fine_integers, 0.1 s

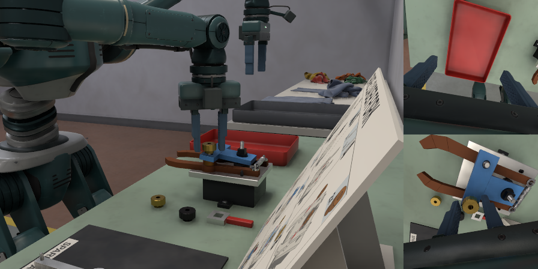R 464 -45 107, 0 0 -100, 84 54 0, 37. L 458 299 231, 0 0 -100, 0 -100 0, 110. Base. Camera 727 -672 294, -40 89 -24, 91 40 -2
46396,-4512,10747,-15094,-27480,-20,3663,45821,29939,23124,-31412,-25,-12,11000,0,0,0

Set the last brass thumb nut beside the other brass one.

46403,-4499,10748,-15115,-27489,115,1963,45822,29941,23130,-31410,-24,-13,11000,-6,-16,0
